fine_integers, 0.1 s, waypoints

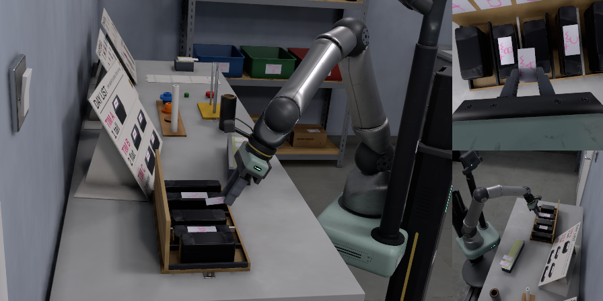R 231 524 898, 37 27 -89, 61 -80 1, 32. Base. Camera -316 1559 1472, 44 -82 -37, -86 -50 8
23128,52424,89803,-27688,-9360,-6724,3156,0,0,0

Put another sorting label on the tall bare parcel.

22217,55122,89837,-27746,-8943,-7014,2761,-1,1,-2
